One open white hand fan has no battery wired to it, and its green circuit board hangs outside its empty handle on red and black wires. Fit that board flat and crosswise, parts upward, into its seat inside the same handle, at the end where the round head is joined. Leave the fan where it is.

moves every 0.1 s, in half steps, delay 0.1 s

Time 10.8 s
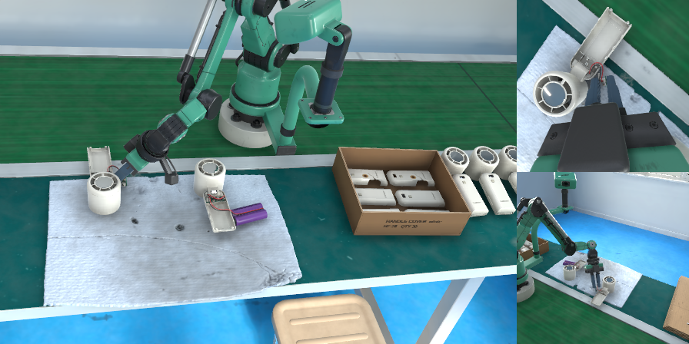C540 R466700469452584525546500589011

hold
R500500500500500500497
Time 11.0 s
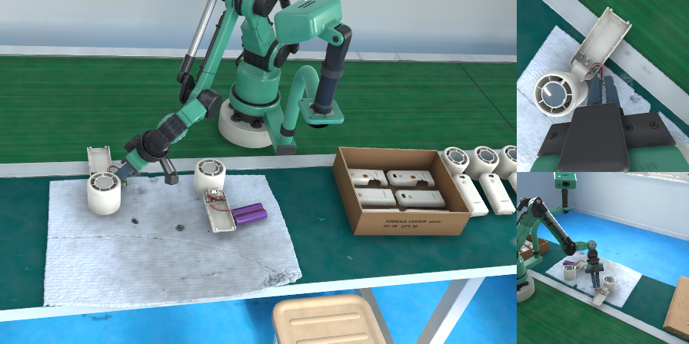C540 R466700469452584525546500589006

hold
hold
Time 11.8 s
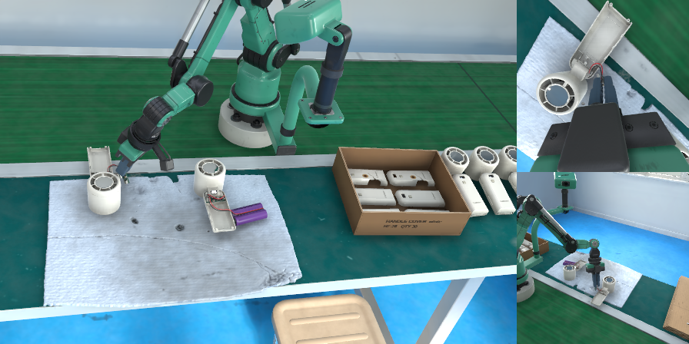C540 R466698469466592519545498589003

R494480499490480475507
R494484499493474483500
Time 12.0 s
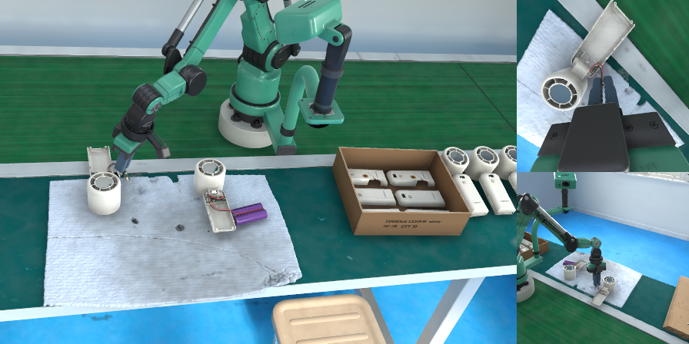C540 R465696469477597512539498592005

R494490502496468491500
R494494502498464497500
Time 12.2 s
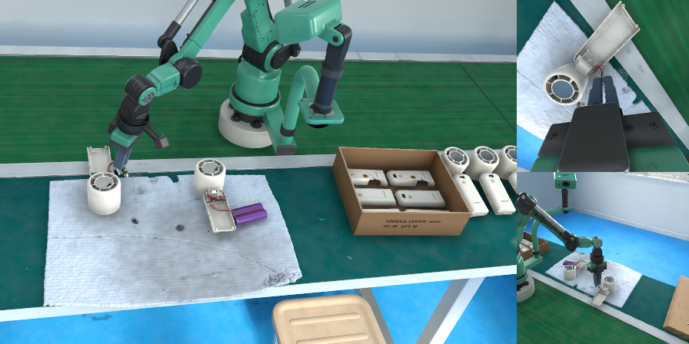C540 R465695469481598508532498595005

R494496502500462500500
R496496501501464502500
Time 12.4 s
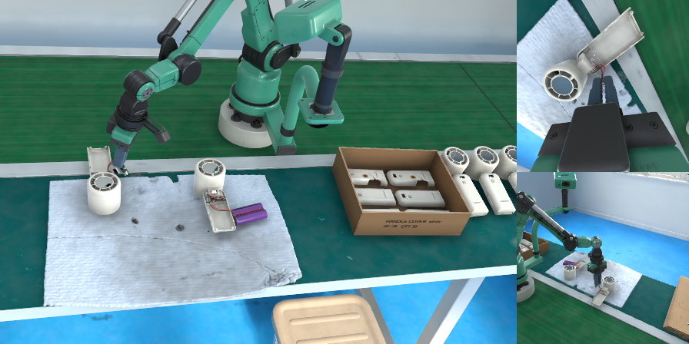C540 R464694469481598504516499599005

R496496501501464502500
R493496500500462500500
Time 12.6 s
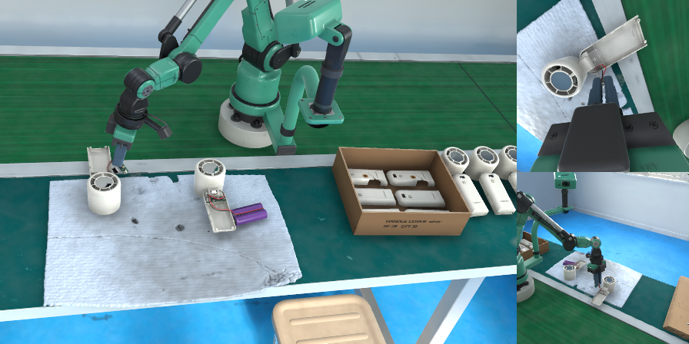C540 R463694469480598502502498600005

R494496502502462499500
R496498501501462497500
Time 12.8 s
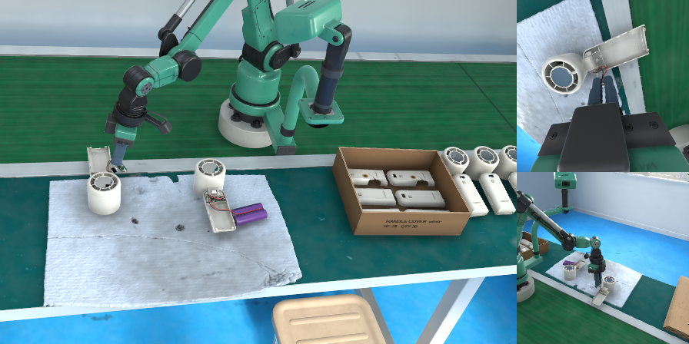C540 R463693469480598500492498600005

R497498499501464497500
R497500502501464497500
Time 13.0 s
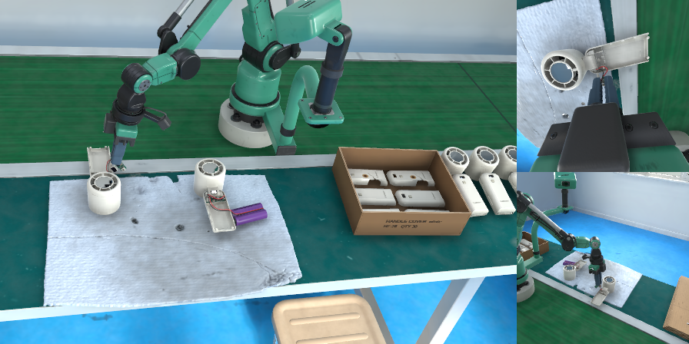C540 R462693469482598497475498597005

R497500502500462500500
R496500501500462500500
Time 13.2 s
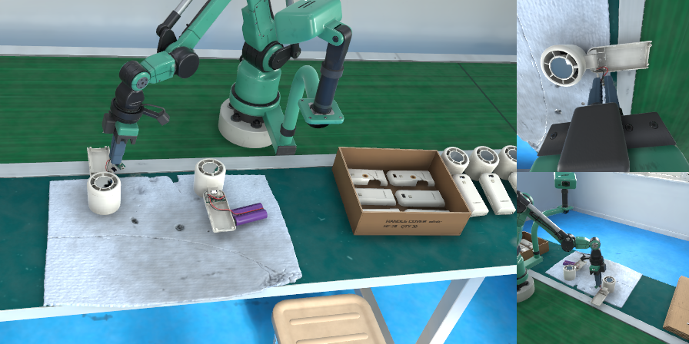C540 R462693470483598495462498593005

R496498501500464500500
R496498501499464498500
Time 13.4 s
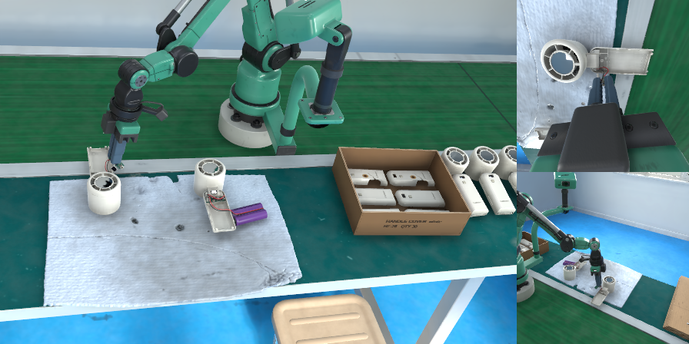C540 R461693470484598493449498586005

R497500502500464500500
R497500502500464500500
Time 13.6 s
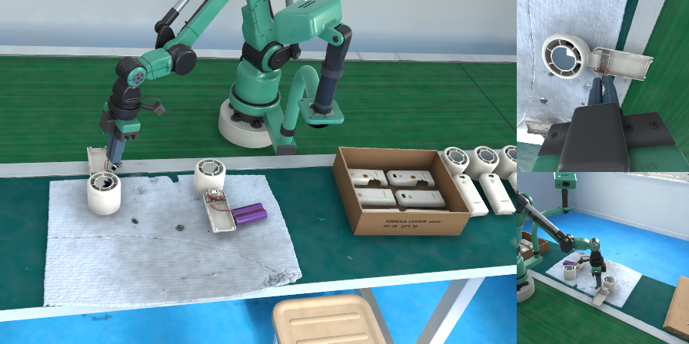C540 R461693470486598490438499579005

R497500502498464501500
R496498501498462501500
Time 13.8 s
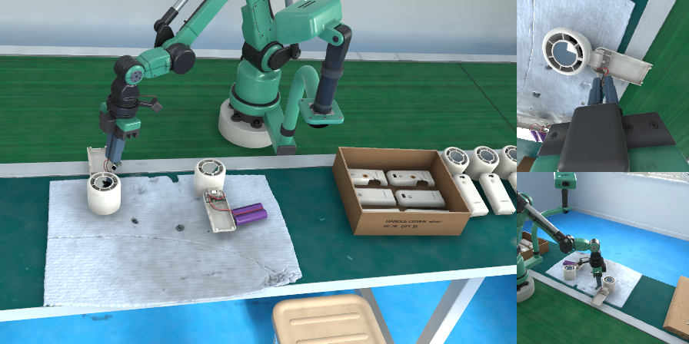C540 R461693470487598488428499570005

R497498499498464501500
R498500501498468501500
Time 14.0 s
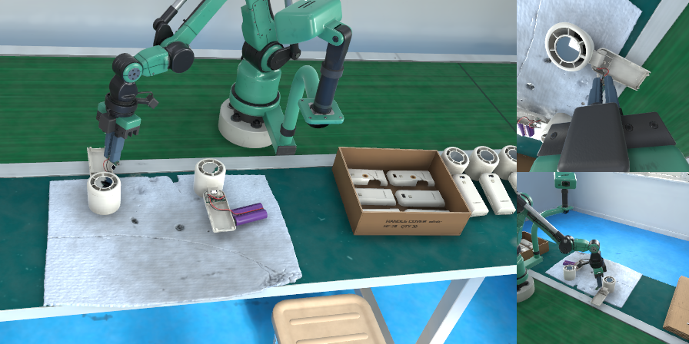C540 R460692470488598486420499559005

R498500501499474503500
R498500501499484503500
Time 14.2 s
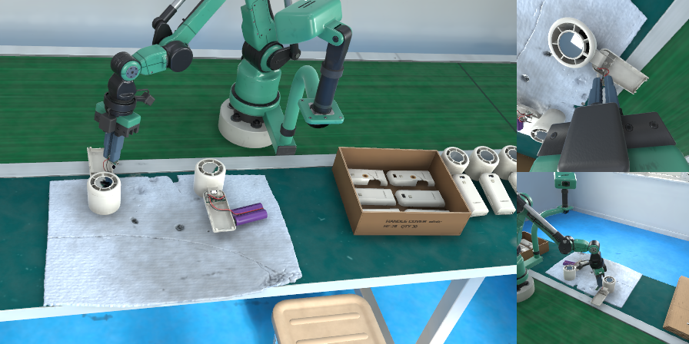C540 R460693470489598484413499550005

R498500501500492500500
R500500500
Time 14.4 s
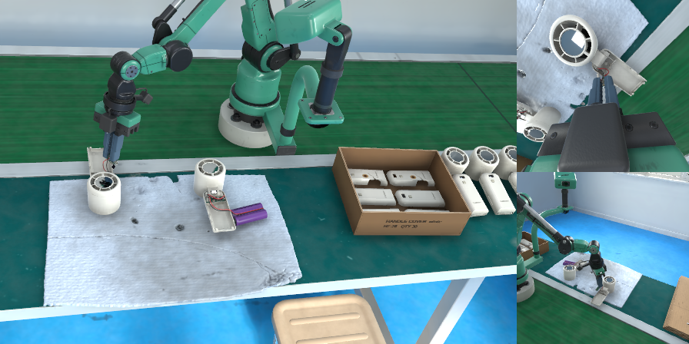C540 R460693470489598483411498546005

hold
hold
hold
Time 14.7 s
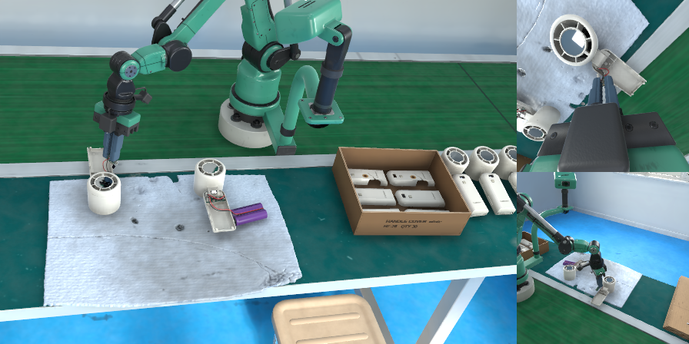C540 R460692470490598483411498545005

R497500499495492493500
R496500498493482486500
R494500499490480482500
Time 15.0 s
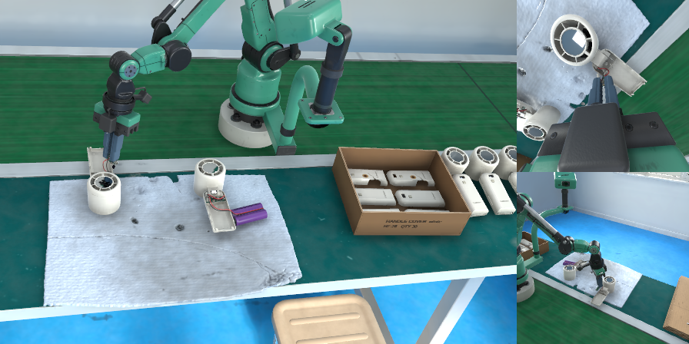C540 R460692470492598482410500543005

R497500499487480482500
R497500499487480482500
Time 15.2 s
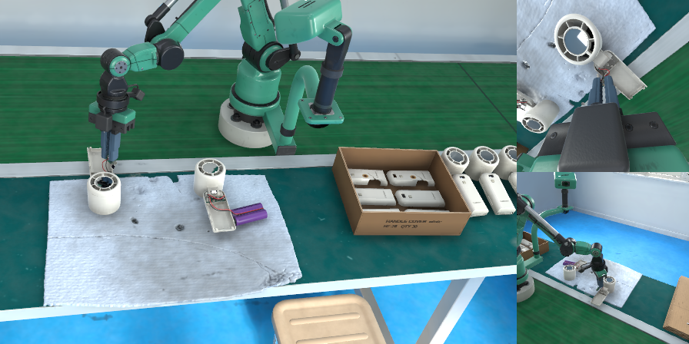C540 R459693470499598478407507536005

R494500499487480482500
R494500499486478483500
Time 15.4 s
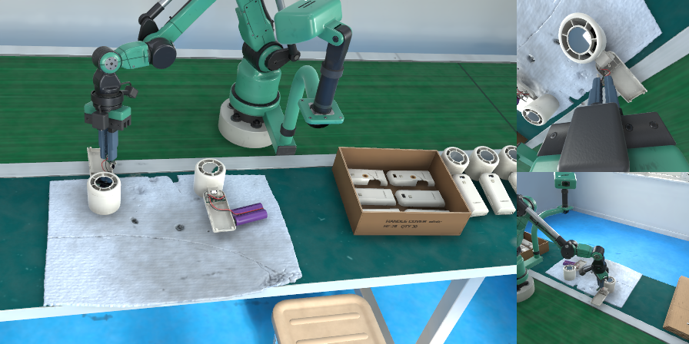C540 R459693470508596474405515529005

R496502498484480484500
R496502498484482484500
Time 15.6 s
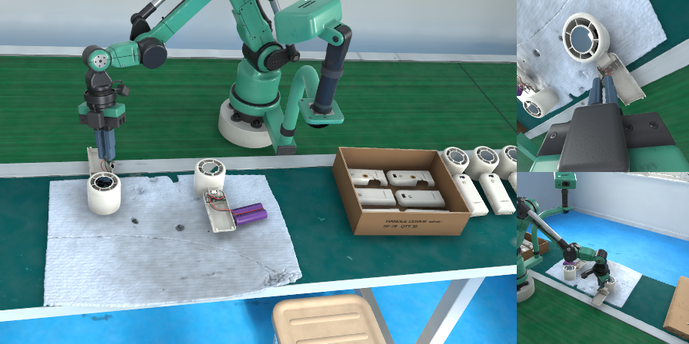C540 R458693470516594470405523520005

R494502499484486484500
R494502499481490484500
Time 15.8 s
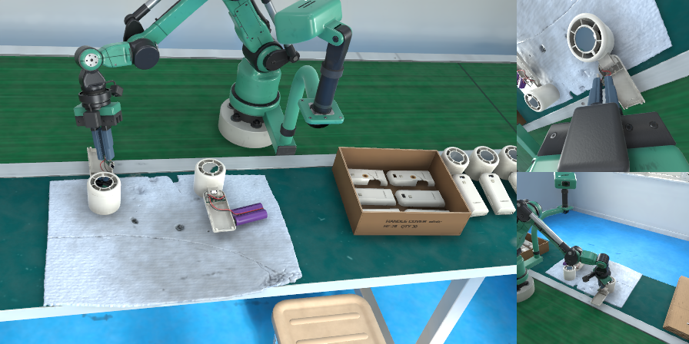C540 R458693470524591466405529512005

R496502498479496480500
R495504496478500479500
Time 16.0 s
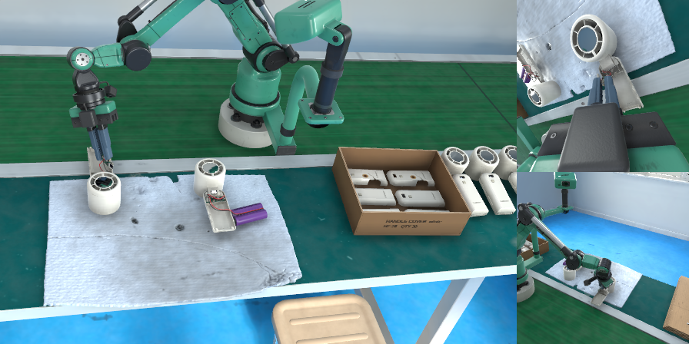C540 R457693470529588463406534508005

R493504497478500479500
R493504497478500479500
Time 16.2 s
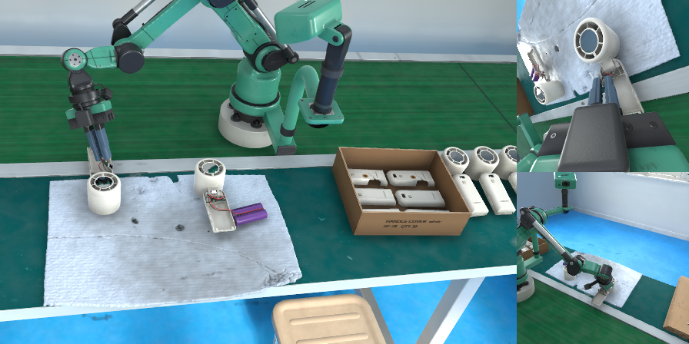C540 R457693469537581454410543503005

R493504497480502478500
R494506499481504476500
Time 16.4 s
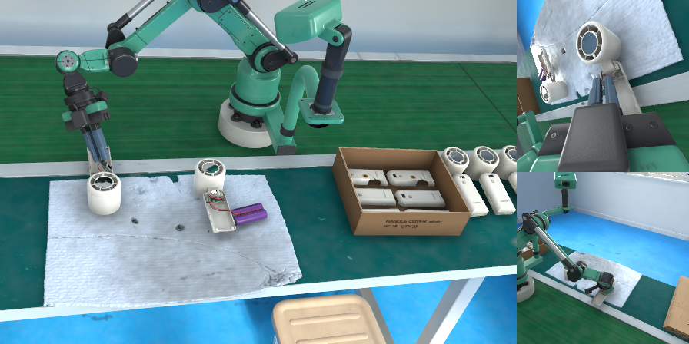C540 R456694469542575450413549500005

R494506499481504476500
R496506501482504478500
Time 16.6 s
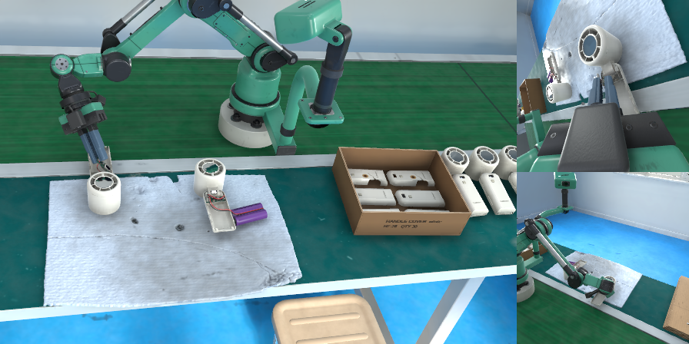C540 R455694469549566442418557496005

R497506502484506477500
R496506505485508474500
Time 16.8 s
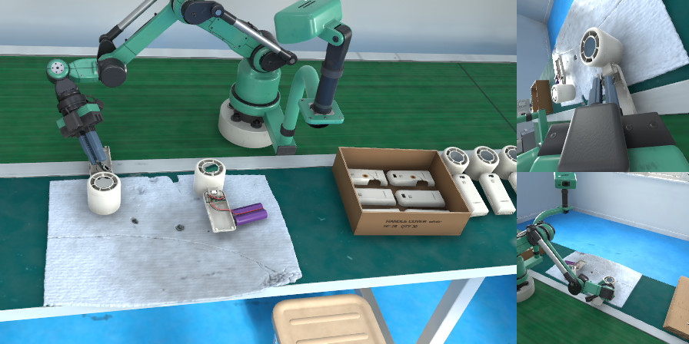C540 R455695469553558438423563493005

R495506503485506474500
R497506502487504477500
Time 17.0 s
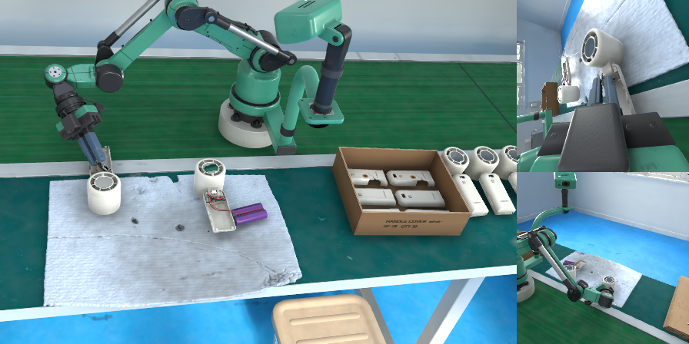C540 R455696469556549433429570491005

R498504501489504481500
R498502501494502487500
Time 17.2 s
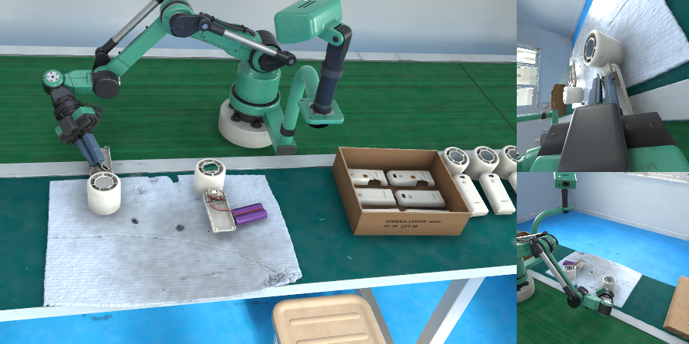C540 R454696469559540430435575489005

hold
hold
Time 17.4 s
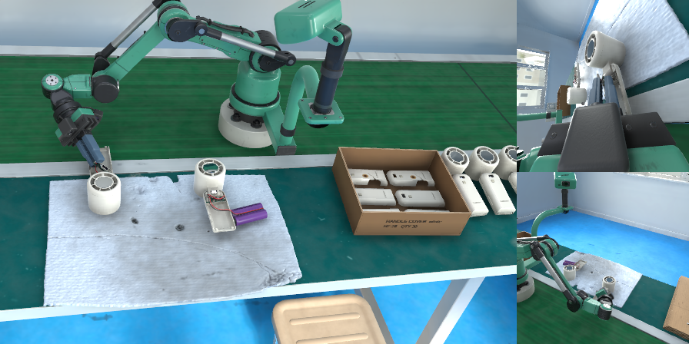C540 R454696470560535428439578487005

hold
R500502500500500500510
R500502500500500500509
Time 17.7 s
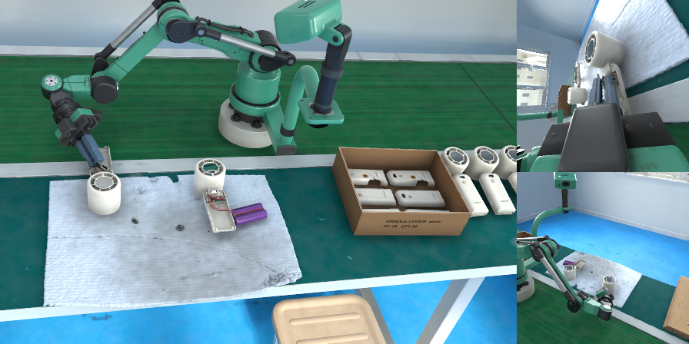C540 R454696470560535428439579487005

R500500500
hold
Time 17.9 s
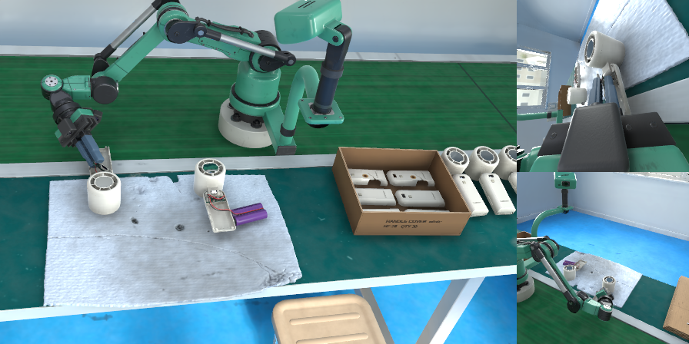C540 R454697470560535428440579487005

hold
hold
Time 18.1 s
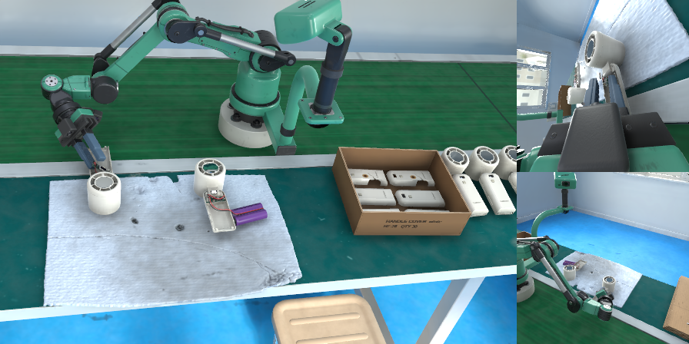C540 R454697470560535428440579487014

R498498504505500504500
R494494509512500511500
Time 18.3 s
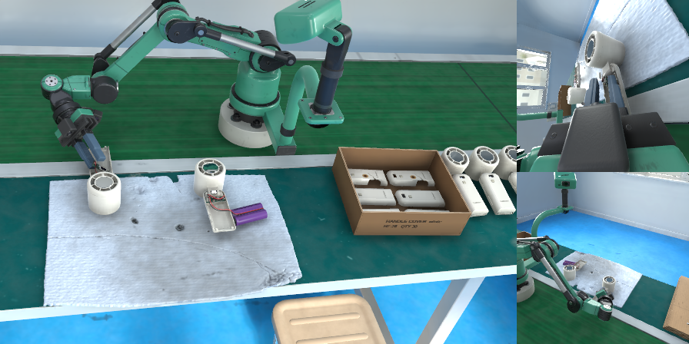C540 R454697470560535428440579487014

R491492511517500517500
R492492510520498525500
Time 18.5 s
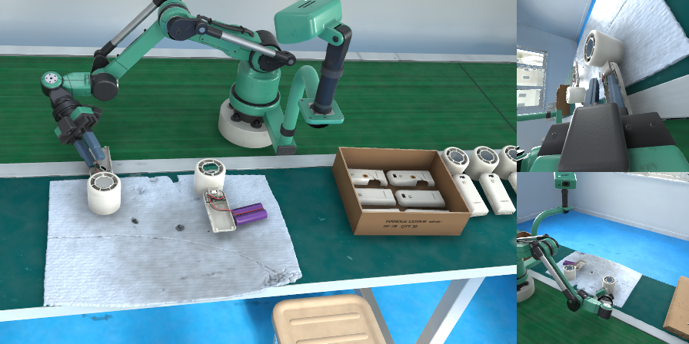C540 R453696471559540430437577490014

R497494507521494534506
R502494503522488543500
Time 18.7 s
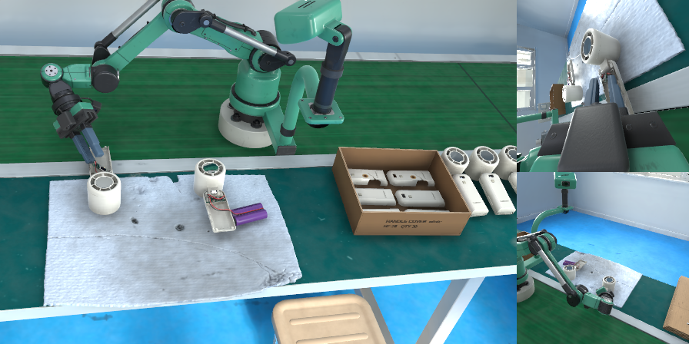C540 R452695472556549433431572495014

R504496499522486546500
R506496498525484546500
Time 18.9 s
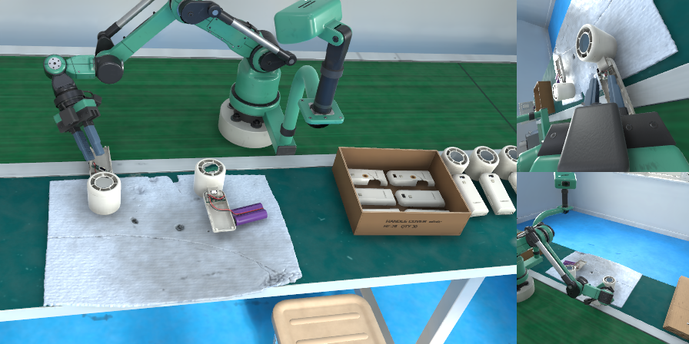C540 R453695472550563440421561498014

R506496498526482545500
R507496500526482545500
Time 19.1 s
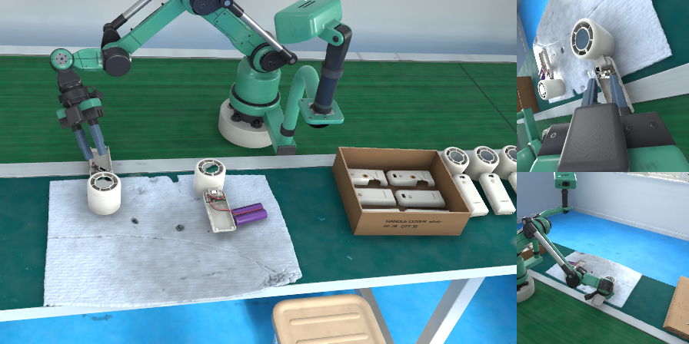C540 R453694472541575448412547498020

R506496501527482542500
R506496501528480541500
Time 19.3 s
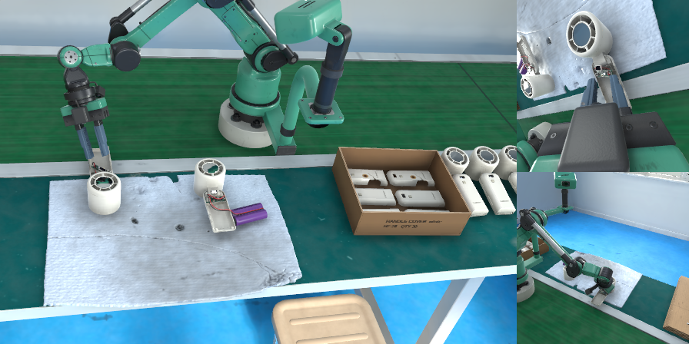C540 R454694472531586459405532495020

R504496499530478540500
R506496498532478539500
